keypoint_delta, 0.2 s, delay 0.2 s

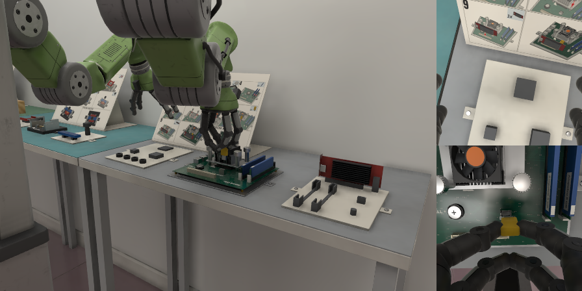R 8 214 830, 4 100 4, 82 -1 -57, 10, tips 18 -12 145, 18 14 146, -18 4 144, -18 -4 144. L -214 172 1126, 18 90 39, 91 0 -42, 126, tips 19 74 146, 18 -74 146, -18 -74 146, -18 74 146. Base. Camera 1192, 0 25 97, 100 -1 0

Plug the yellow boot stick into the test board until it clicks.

R496517502507501495490501507t500538472i500446451m500453452r500547453 L500500500t500500500i500500500m500500500r500500500 B500500500
